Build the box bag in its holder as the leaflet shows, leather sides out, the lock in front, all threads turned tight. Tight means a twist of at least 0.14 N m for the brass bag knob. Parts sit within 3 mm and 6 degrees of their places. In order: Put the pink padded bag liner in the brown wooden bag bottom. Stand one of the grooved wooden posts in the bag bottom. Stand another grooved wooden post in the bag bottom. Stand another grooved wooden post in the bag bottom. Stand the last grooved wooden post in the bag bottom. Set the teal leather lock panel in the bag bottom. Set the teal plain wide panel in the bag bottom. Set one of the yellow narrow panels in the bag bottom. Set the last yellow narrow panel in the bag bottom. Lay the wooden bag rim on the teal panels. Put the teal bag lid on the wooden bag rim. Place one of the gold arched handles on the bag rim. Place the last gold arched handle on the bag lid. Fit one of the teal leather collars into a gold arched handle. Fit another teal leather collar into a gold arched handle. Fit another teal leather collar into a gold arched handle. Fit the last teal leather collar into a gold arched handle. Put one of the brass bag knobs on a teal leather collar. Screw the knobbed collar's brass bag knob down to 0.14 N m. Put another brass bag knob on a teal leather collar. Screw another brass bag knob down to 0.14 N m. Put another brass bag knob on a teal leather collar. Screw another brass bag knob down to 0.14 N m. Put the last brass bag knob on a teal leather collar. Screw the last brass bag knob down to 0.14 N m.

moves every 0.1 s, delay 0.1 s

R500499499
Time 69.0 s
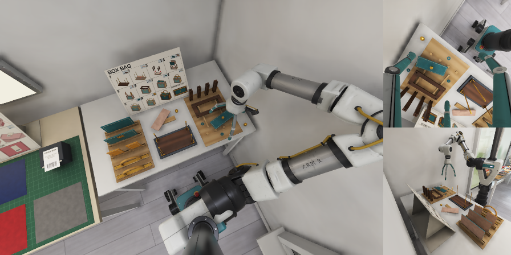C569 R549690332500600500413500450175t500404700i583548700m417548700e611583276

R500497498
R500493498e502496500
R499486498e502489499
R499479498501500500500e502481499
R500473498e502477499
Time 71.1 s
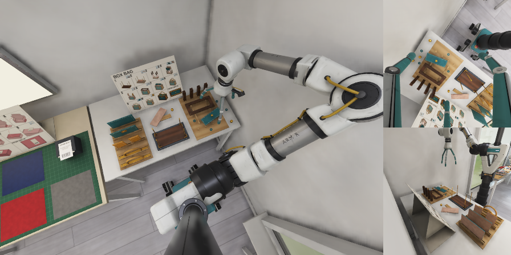C569 R537688353500600500413500450175t500404700i583548700m417548700e597581296

R499471498e501473501
R499471498e501473501
R499473499e501473502
R499478499e501474504
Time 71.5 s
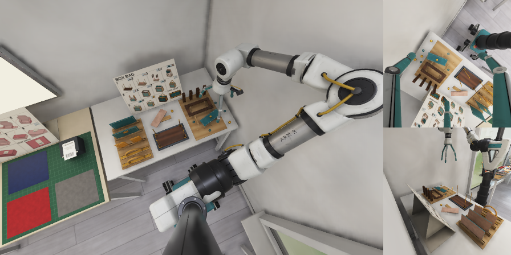C569 R536689355500600500413500450175t500404700i583548700m417548700e596580298

R500484498e501481504
R500491498e501490503
Re502498501
R499497498500500500500
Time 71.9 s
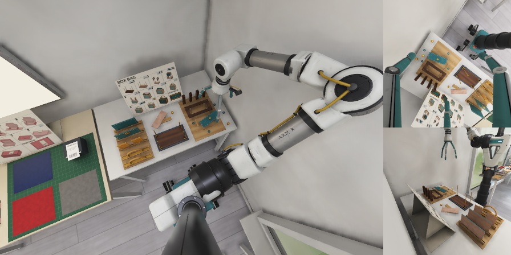C569 R536691356500600500413500450175t500404700i583548700m417548700e595580300

hold
hold
hold
hold
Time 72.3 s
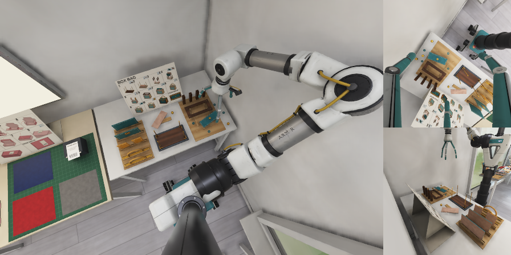C569 R536691356500600500413500450175t500404700i583548700m417548700e595580300

B501503499
B505512495
B512525488
R495498497 B519539482
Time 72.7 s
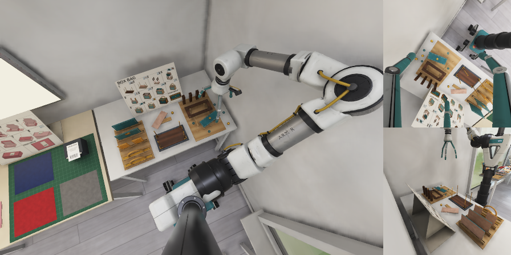C569 R534691355499600500413499450175t500404700i583548700m417548700e592580299

B523549478
B526555475
B526555474
B525551476
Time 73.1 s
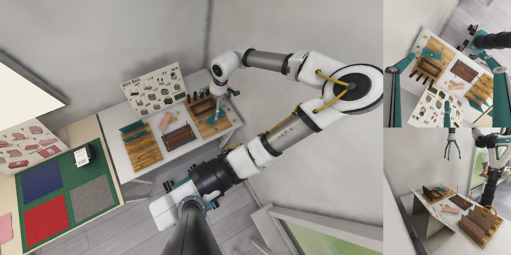C569 R532690354500600500413500450175t500404700i583548700m417548700e593579300

B521542480
B516530485
B509516491
hold
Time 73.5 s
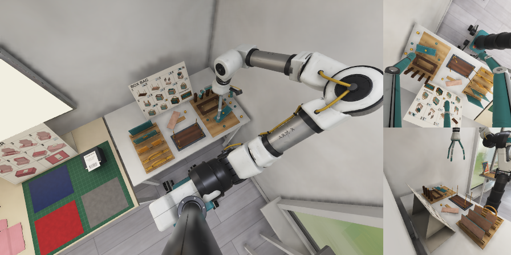C569 R538690357501600500413501450175t500404700i583548700m417548700e600580302

hold
hold
hold
hold
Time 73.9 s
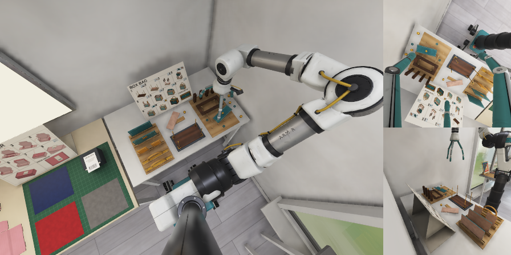C569 R537691356499600500413500450175t500404700i583548700m417548700e596581300

hold
hold
hold
hold
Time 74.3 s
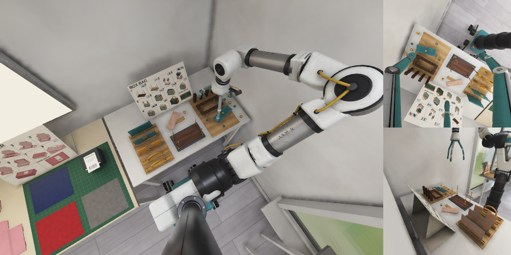C569 R535691356500600500413500450175t500404700i583548700m417548700e595580300

hold
R492509502500497500500t500503500i498499500m502499500e507514518 B500500500
R483521506499495500500t500508500i493496500m507496500e508526537
R472535512498491500500t500512500i490494500m510494500e501532556
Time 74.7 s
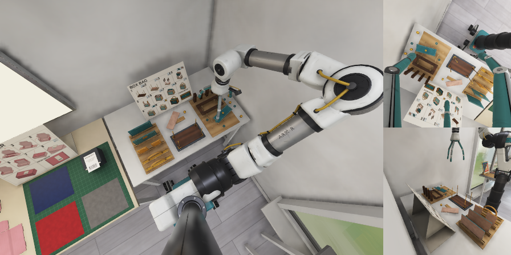C569 R534692356500600500414500449175t500406700i581547700m419547700e595580301

R466543517498490500500t500511500i490495500m510495500e486528561
R462548519498488500500t500511500i491495500m509495500
R460550518499487500500t500511500i491495500m509495500
R459550517499487500500t500511500i491494500m509494500e466530558
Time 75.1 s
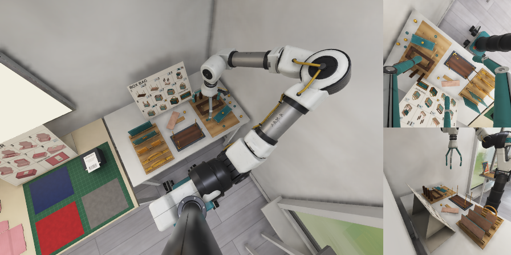C569 R523707361501600497421499439143t500423700i568539700m432539700e590589320

R459550517499487501500t500511500i491494500m509494500e465535555
R460551518498487501500t500511500i490494500m509494500e468541552
R461551518498487501500t500511500i490495500m510495500e465541548
R460551518499487501500t500511500i490495500m510495500e461541544
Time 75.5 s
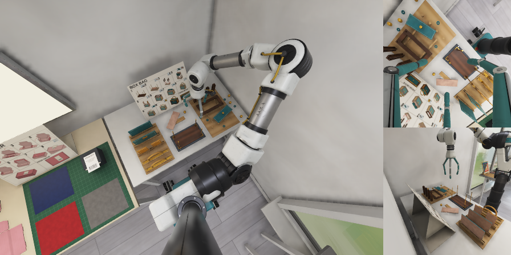C569 R511724368502600494431497428113t500438700i555531700m445531700e577598339

R460550518499488500500t500511500i490494500m510495500e456538539
R460550518499487500500t500511500i490494500m510494500
R459551518499487500500t500505500i496498500m509495500
R460551518499487500500t500504500i496498500m504497500
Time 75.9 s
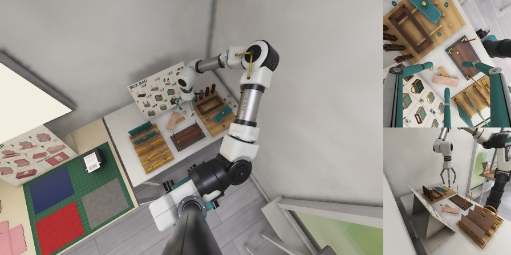C569 R498741374504600492442496418083t500453700i542524700m458524700e561610353

R460550518499488500500t500503499i496498499m502498499
R469539513499490501500t500508499i490494499m507496499e470539516
R481523507500494501500t500501500i499499500m501500500e486526509
Rt500498501e499514504
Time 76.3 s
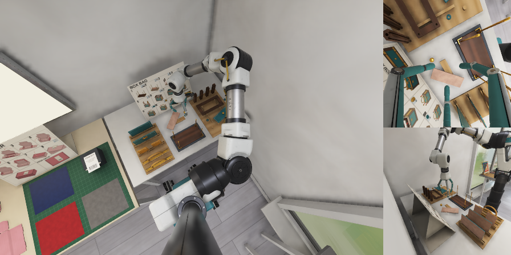C569 R486757379505599490454494411069t500459699i535520699m464520699e545624360

hold
Rt500499500
hold
hold
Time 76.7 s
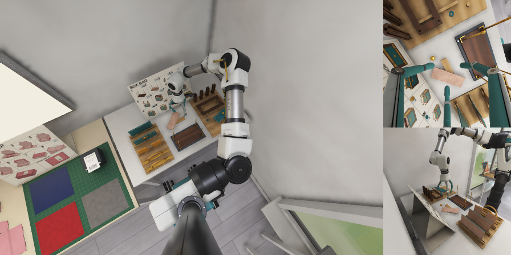C569 R485758380505599491455494411075t500456700i538522699m462522699e544626361

hold
R500498498
R500497497
hold
R499497497
hold
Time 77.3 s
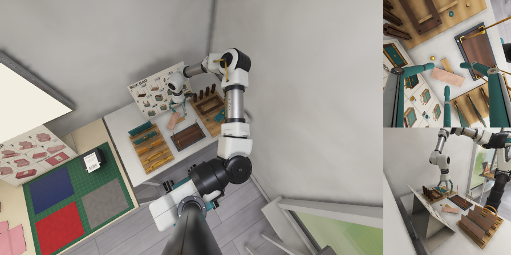C569 R485758380505600491455494411075t500456700i538522699m462522699e544626361

hold
hold
R511491501503500502500
R523482504507500505500
R538472507512500508500
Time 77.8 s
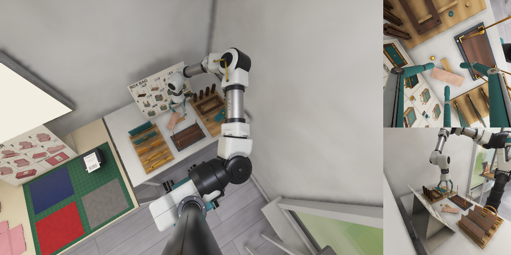C569 R486757380504600492455495411075t500456700i538522699m462522699e545625361

R547465508514500511500
R552462509516500512500
R553461510516500512500e588484462
R553461510516500511500
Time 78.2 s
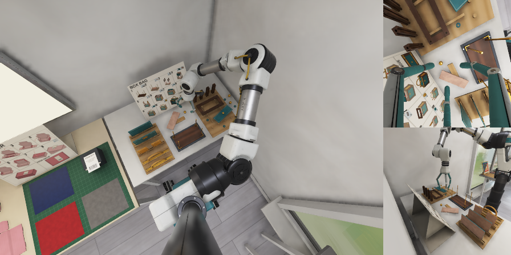C569 R499747384493600507455503411075t500456700i538522699m462522699e566615354

R551462509516500511500
R546466508514500510500e585519450
R539470507513500509500e576530451
R534474506511500507500e560526455
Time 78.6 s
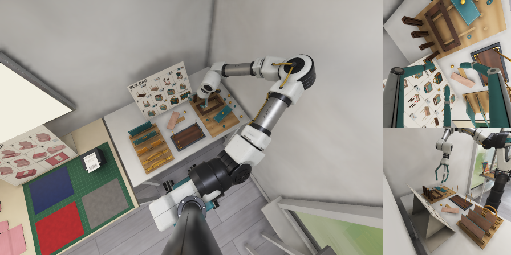C569 R515734389480595525454513412075t500456700i538522699m462522699e595615338

R530477506510500506500e545516458
R525481504509500505500e530506465
R515487502e518503477
Re509503489
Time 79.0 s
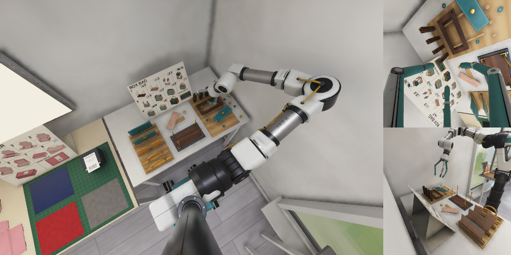C569 R525726393472589536453520414075t500456700i538522699m462522699e612620323

hold
R499499499
hold
hold
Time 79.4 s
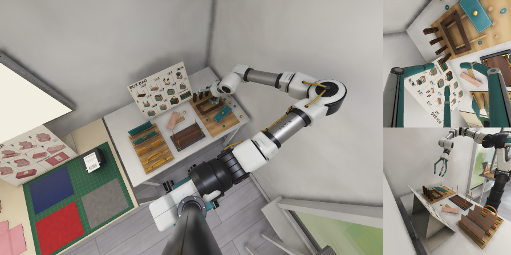C569 R527725393471588538452521415075t500456700i538522699m462522699e614621321

R498498498
R496498497500500501500
R494497495499499502500
R490496492498499504500
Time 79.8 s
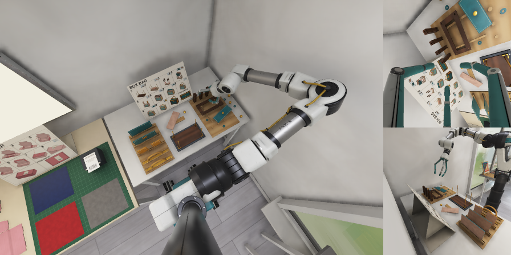C569 R527725393471588538452521415075t500456700i538522699m462522699e614620321

R486495490497498505500e504505498
R482493488497497507500e504505497
R478490487497496509500e505505496
R475487485496496511500e508508494
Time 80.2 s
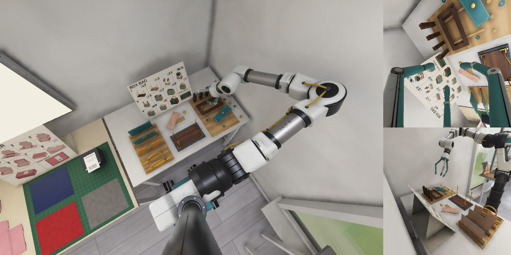C569 R523723391465587535453516413075t500456700i538522699m462522699e615621320

R473483485496496513500e508510494
R470480485496496514500e509512494
R468477487497496516500e510513493
R466473488497497518500e510515493
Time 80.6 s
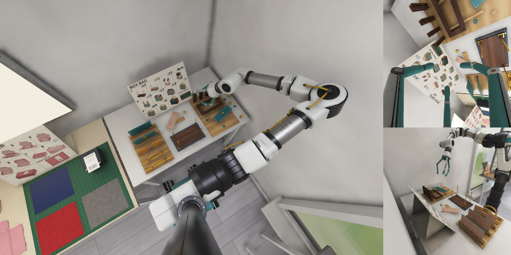C569 R514719386452583529455506411075t500456700i538522699m462522699e616623319

R467469491498498519500e510516493
R468465495499499520500e510518493
R470462500500500521500e510519493
R472460505500501521500e510520494
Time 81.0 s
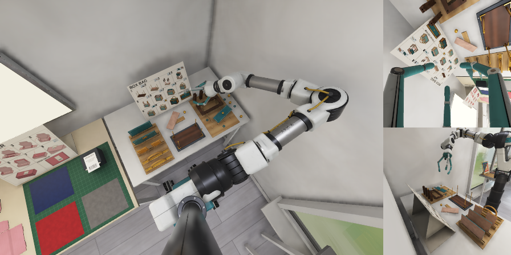C569 R502709383436572525458494409075t500456700i538522699m462522699e618626317

R476460510500503521500e509521495
R481460515501505521500e508521495
R486463519501507520500e508522495
R491467523501509518500e508524496
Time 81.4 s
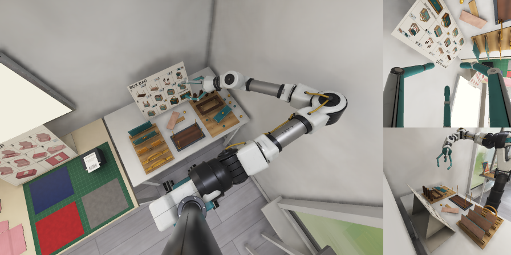C569 R493694385421555527459484410075t500456700i538522699m462522699e621630316

R496473526500511516500e507524497
R500481529499512514500e506523498
R504490529498512512500e504522499
R507500528496512509500e503520500
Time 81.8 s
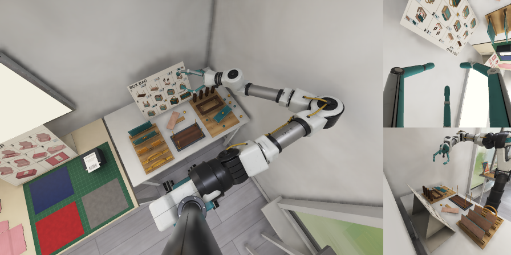C569 R491684395415539536453476415075t500456700i538522699m462522699e623637315

R509510525494512506500
R509520521492512503500
R508528518491511500500e499522505
R505536515490510497500e498525508
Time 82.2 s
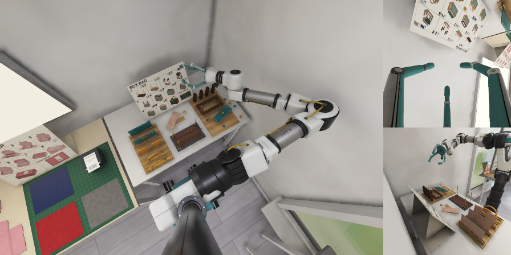C569 R495686404417534544445466424075t500456700i538522699m462522699e623643315

R498541510490508493500e494526513
R491542506490505490500e490525519
R485538502491502488500
R481535497491499486500
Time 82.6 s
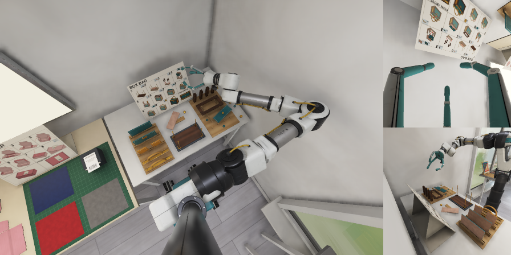C569 R495700409424544548436461433075t500456700i538522699m462522699e621651319

R478533489492496485500
R476530483492493484500e481514526
R476527479492491484500e479504527
R478523475493489483500e479497526
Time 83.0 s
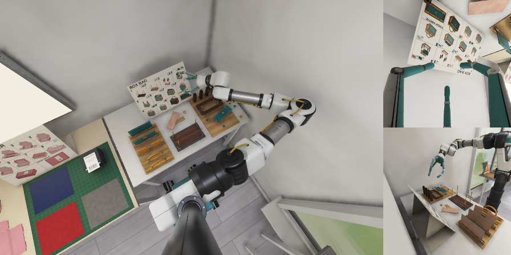C569 R489713407430560540433465435075t500456700i538522699m462522699e616659328

R480520472493487483500e479493525
R484518470494486483500e480494522
R487514470494485484500e480491521
R491511470495485484500e480492519
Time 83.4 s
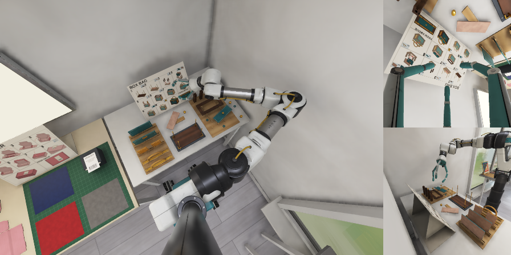C569 R483722398438575525436472428075t500456700i538522699m462522699e608658336

R494507472495485485500e481489518
R497505473496486486500e483489515
R499503476496487487500e485488514
R501502477496488488500
